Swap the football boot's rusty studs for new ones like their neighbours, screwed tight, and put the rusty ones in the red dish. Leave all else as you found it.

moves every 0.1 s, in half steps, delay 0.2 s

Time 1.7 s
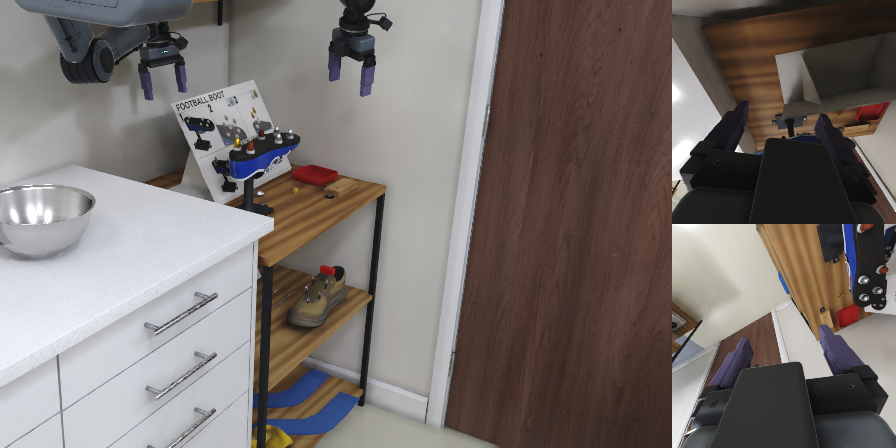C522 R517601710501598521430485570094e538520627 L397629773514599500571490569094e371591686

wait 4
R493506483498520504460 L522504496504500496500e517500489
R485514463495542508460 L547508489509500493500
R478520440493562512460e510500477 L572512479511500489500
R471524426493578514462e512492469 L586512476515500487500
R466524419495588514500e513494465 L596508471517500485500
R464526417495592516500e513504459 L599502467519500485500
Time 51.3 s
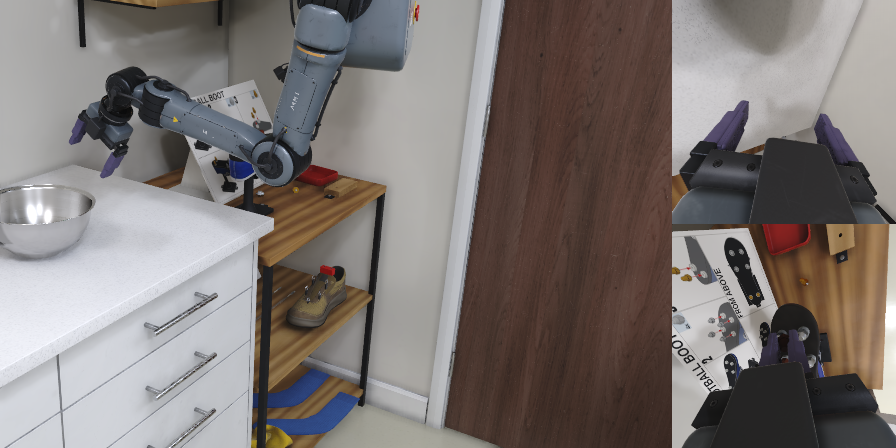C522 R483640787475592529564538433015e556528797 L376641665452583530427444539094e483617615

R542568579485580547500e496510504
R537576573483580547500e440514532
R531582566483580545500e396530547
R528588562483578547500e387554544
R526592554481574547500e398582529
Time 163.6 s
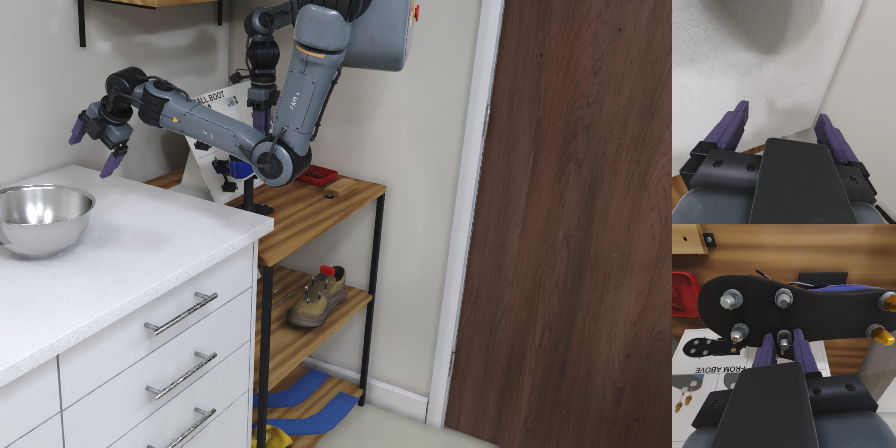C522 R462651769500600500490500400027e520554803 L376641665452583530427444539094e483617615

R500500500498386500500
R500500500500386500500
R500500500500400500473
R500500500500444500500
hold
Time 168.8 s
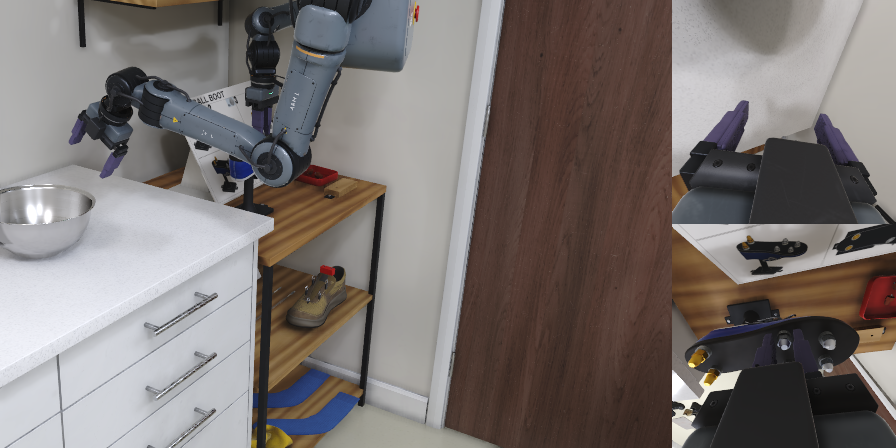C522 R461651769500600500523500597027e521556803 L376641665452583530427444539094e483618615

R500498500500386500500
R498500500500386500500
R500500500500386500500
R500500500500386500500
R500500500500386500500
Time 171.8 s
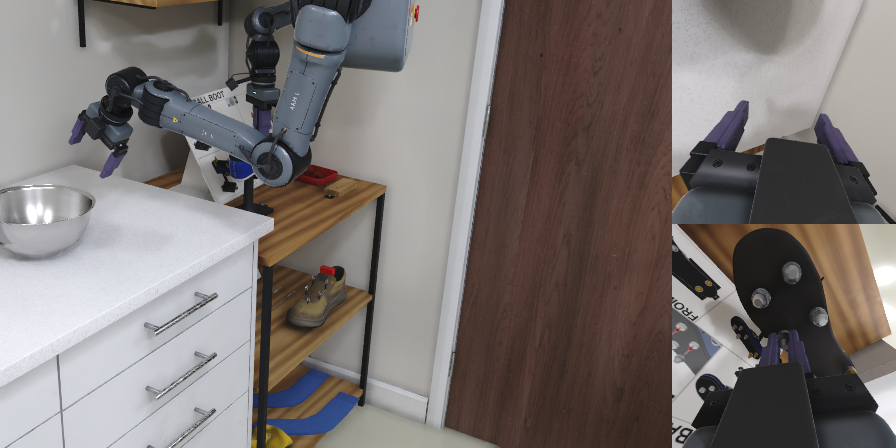C522 R462651769501600500540500408015e520554803 L376641665452583530427444539094e483617615

R500500500502614500500
R500500500500614500500
R500500500500614500500
R500500500500614500500
R500500500500614500500
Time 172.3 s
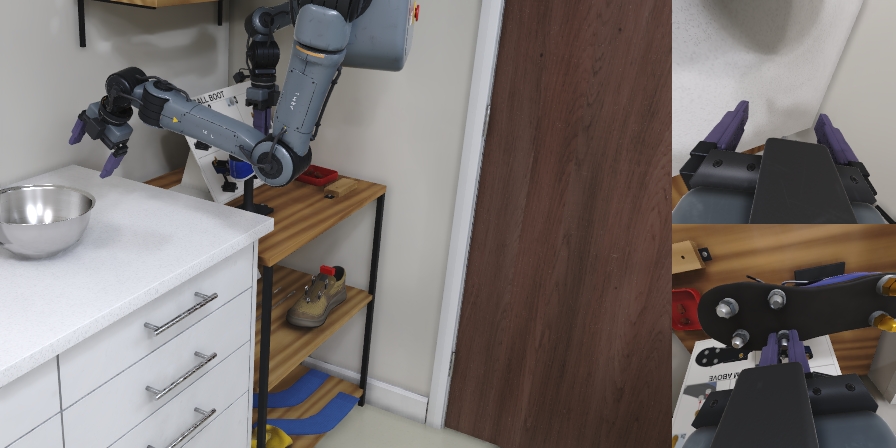C522 R462651769500600500437500423015e520554803 L376641665452583530427444539094e483617615

R500500500500614500500
R500500500500614500500
R500500500500614500500
R500500500500614498500
R500500500500614498500
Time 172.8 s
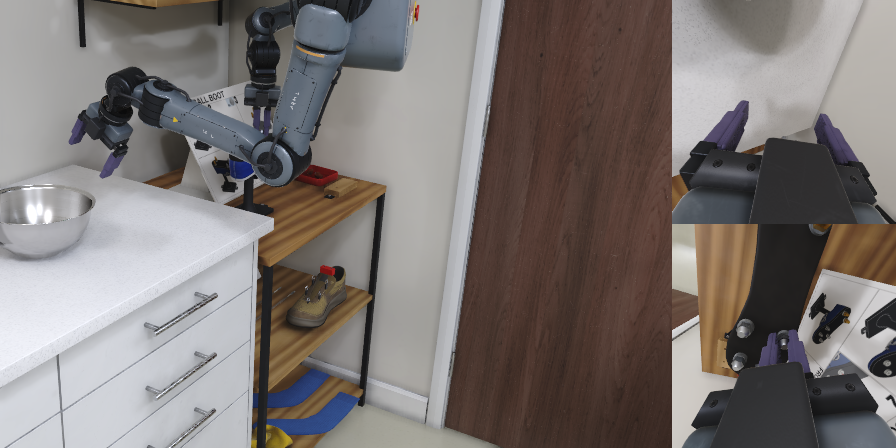C522 R461651769500600500402500520015e521555803 L376641665452583530427444539094e483617615

R500500500500614500500
R500500500500614500500
R500500500500614500500
R500500500500614500500
R500500500500614500500
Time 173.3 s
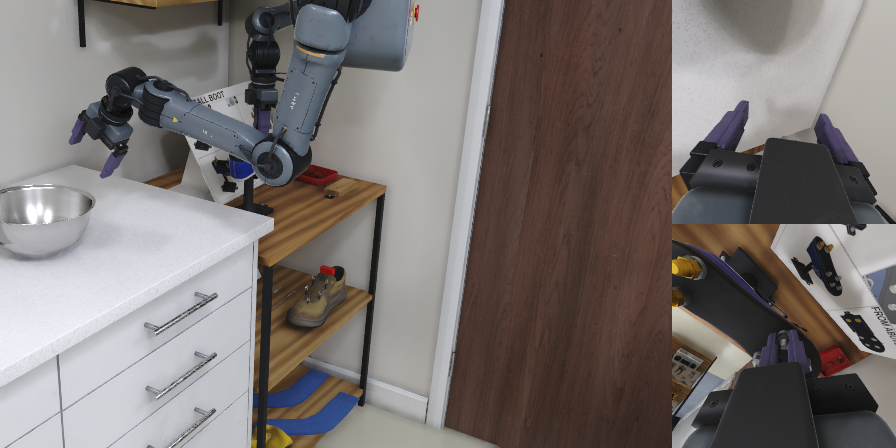C522 R461651769500600500472500596015e521556803 L376641665452583530427444539094e483617615

R500500500500614500500
R500500500500614500500
R500500500500600500500
R500500500500556500500
R500500500500518500500
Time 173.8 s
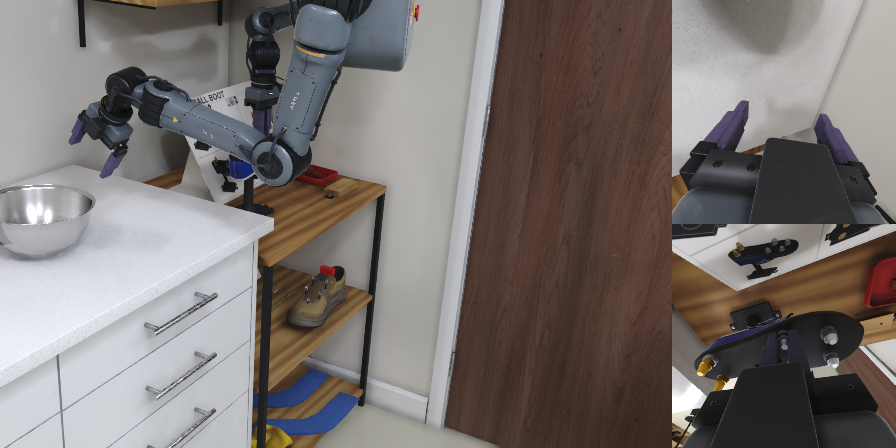C522 R461651769500600500571500570015e521557802 L376641665452583530427444539094e483617615

hold
hold
R500500500500500500512
hold
hold
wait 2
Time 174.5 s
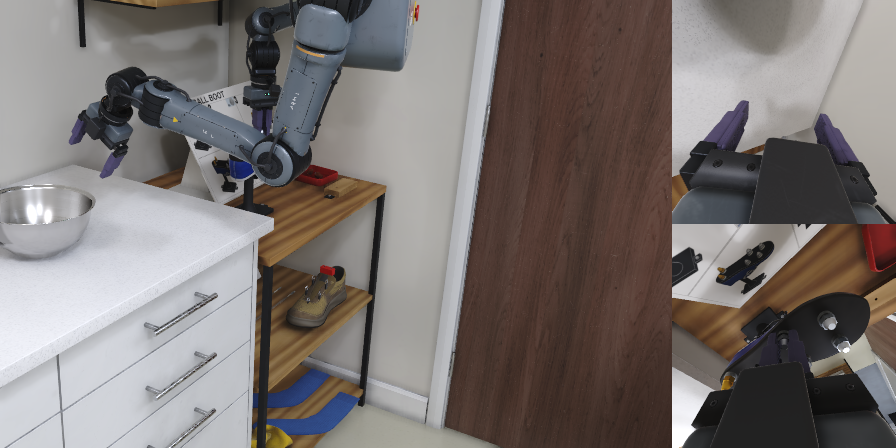C522 R461651769500600500582500558015e521557802 L376641665452583530427444539094e483617615

hold
R500500500500484500500
R500500500500442500500
R500500500500404500500
R500500500500388500500
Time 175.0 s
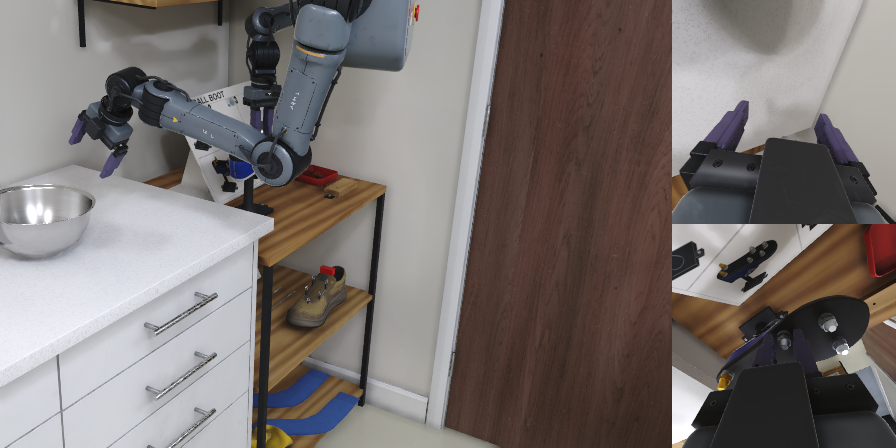C522 R461651769500600500569500573027e521557802 L376641665452583530427444539094e483617615

R500500500500386500500
R500500500500386500500
R500498500500386500500
R500498500500386500500
R500500500500386500500
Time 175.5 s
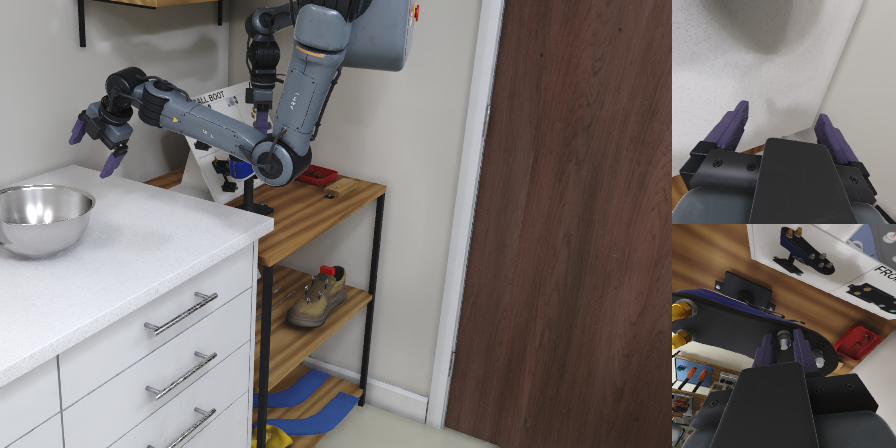C522 R461651769500600500468500595027e521556803 L376641665452583530427444539094e483617615

R502502500500386500500
R500500500500386500500
R500498502500386500500
R500500500500386500500
R500500500500386500500
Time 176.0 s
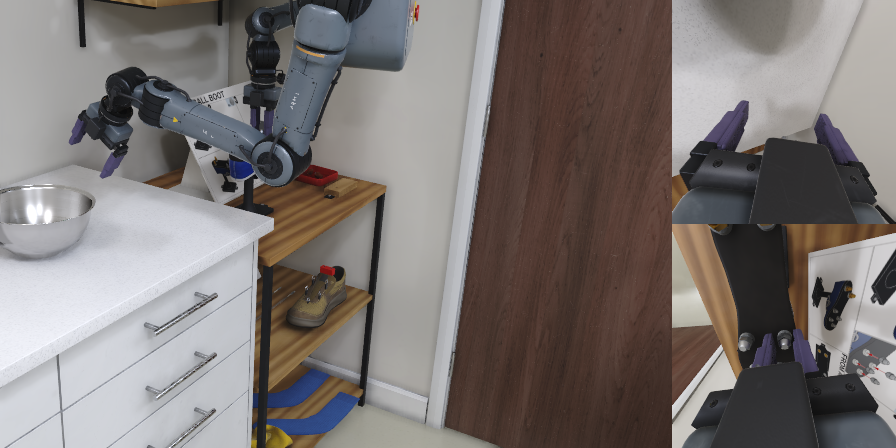C522 R461651769500600500401500516027e521555803 L376641665452583530427444539094e483617615

R500500500500386500500
R500500500500386500500
R500500500500386500500
R500500500500386500500
R500500500500386500500
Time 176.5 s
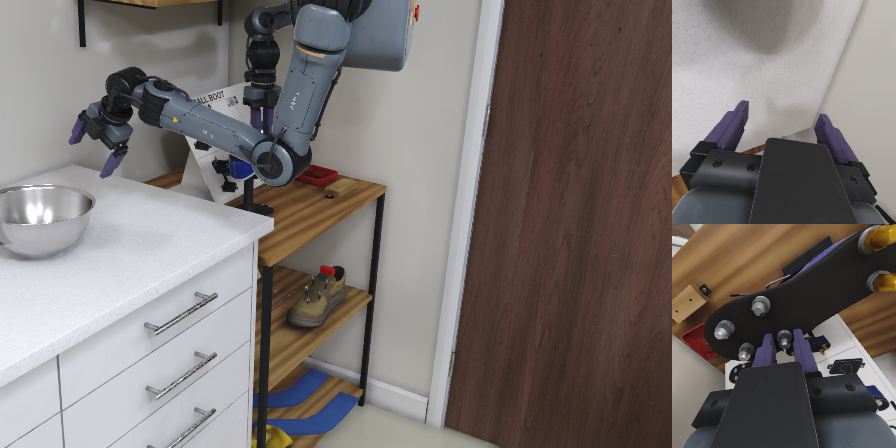C522 R462651769501600500441500420027e520555803 L376641665452583530427444539094e483617615

R500500500500386500500
R500500500498386500500
R500500500498386500500
R500500502500386502500
R500500500500386502500
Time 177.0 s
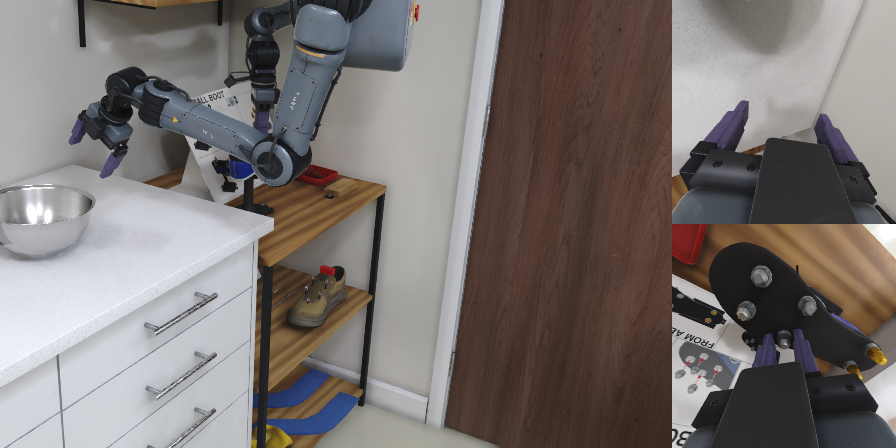C522 R462651769501600500544500410027e520555803 L376641665452583530427444539094e483617615

R500500500500400500473e496492502
R498500500500444500500
R498498500500482500500
hold
hold
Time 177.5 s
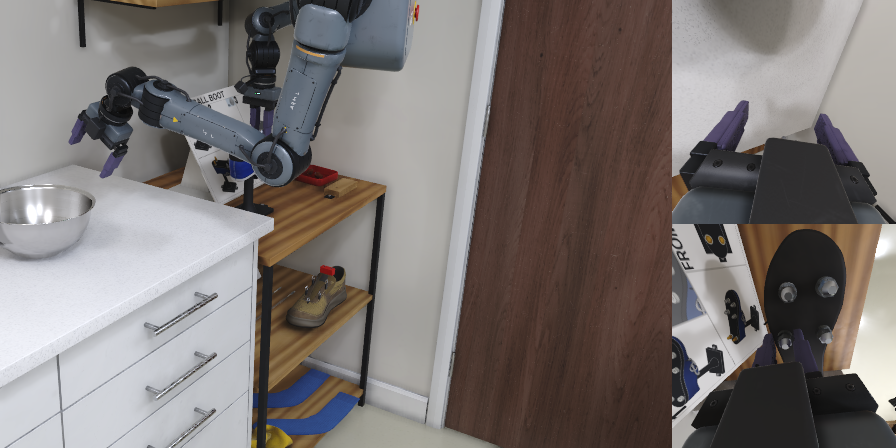C522 R461651769500600500591500459026e520553803 L376641665452583530427444539094e483617615

R500500500
R500500500500514500500
R500500500500554500500
R500500500500590500500
R500500500500604500500
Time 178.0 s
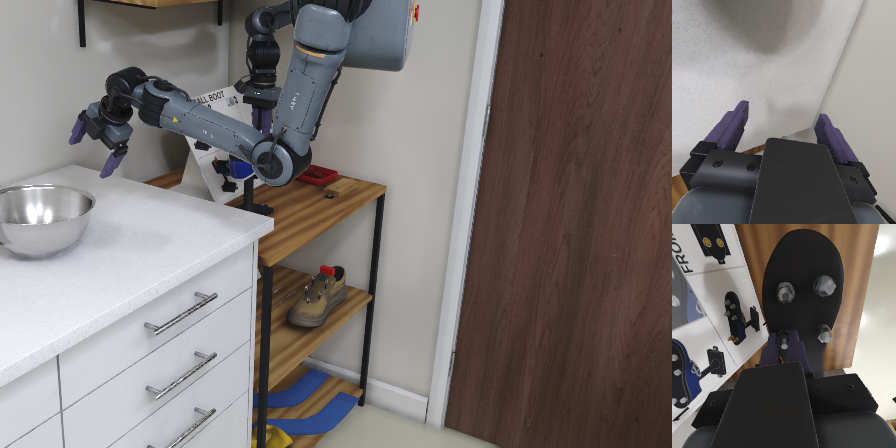C522 R462650769500600500582500443015e520553803 L376641665452583530427444539094e483617615

R500500500500606500500
R500500500500606500500
R500500500500606500500
R500500500500606500500
R500500500500604500500
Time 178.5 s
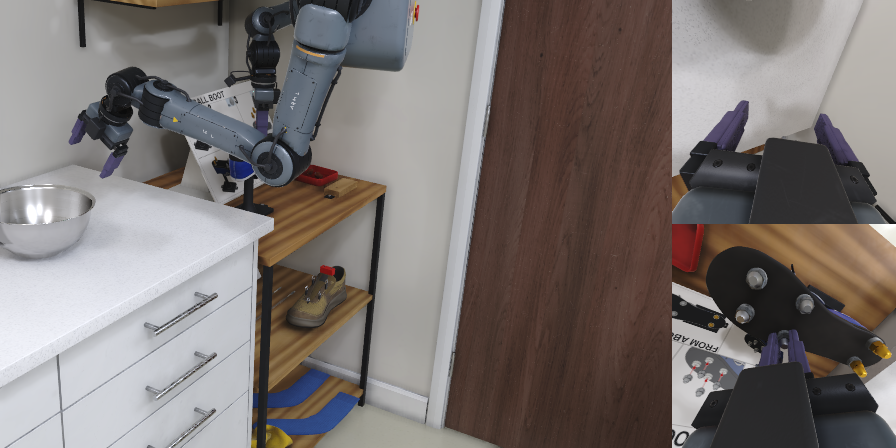C522 R462651769500600500496500400015e520554803 L376641665452583530427444539094e483617615

R500500500500604500500
R500500500500606500500
R500500500500606500500
R500500500500606500500
R500500500500604498500
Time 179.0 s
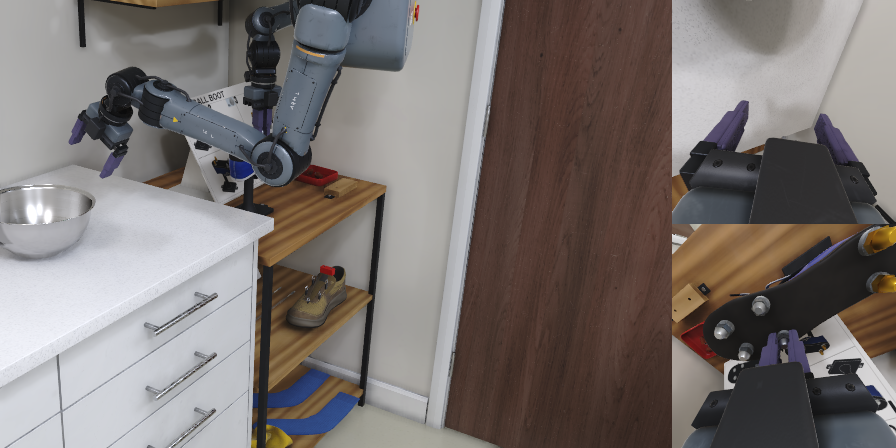C522 R462651769500600500413500450015e520554803 L376641665452583530427444539094e483617615

R500500502500604498500
R500500502500606500500
R500500502500606500500
R500500500500606500500
R500500500502606500500
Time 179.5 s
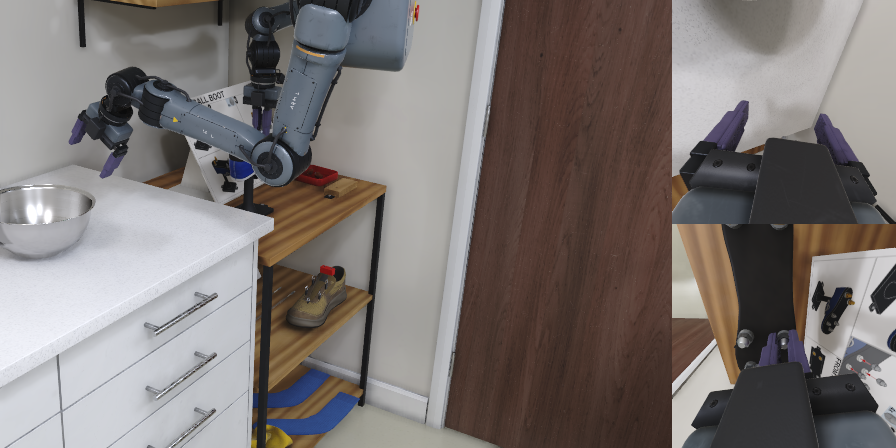C522 R461651769500600500411500546015e521555803 L376641665452583530427444539094e483617615

R500500500500604498500
R500500500500606500500
R500500500500606500500
R500500500500604500500
R500500500500606500500
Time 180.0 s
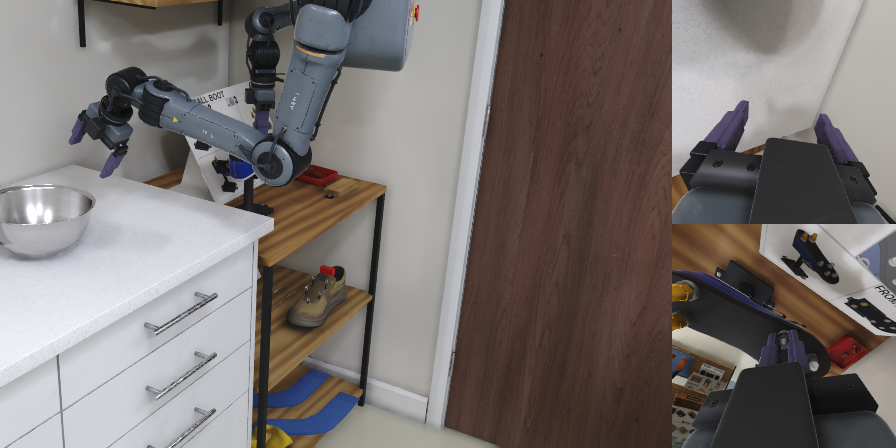C522 R461651769500600500492500600015e521556803 L376641665452583530427444539094e483617615

R500500500500606500500e498494502
R500500500500606500500
R500500500500592500500
R500500500500552500500
hold
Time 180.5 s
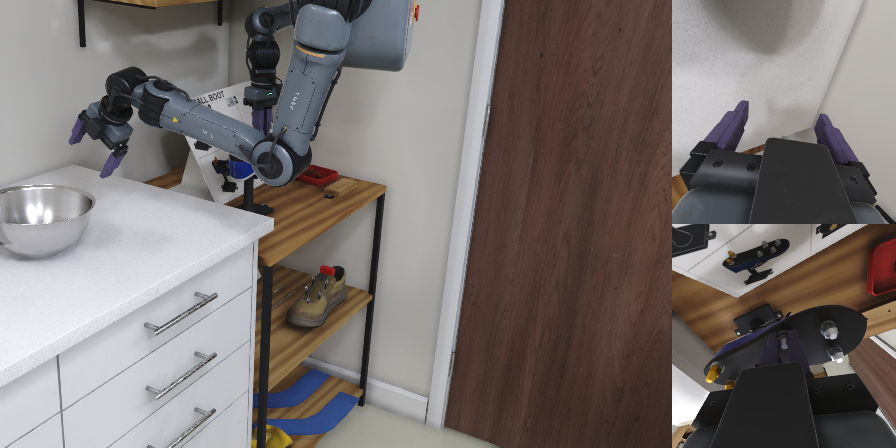C522 R461651769500600500578500563015e521556803 L376641665452583530427444539094e483617615

R500500500500502500500
hold
R500500500500500500512
hold
hold
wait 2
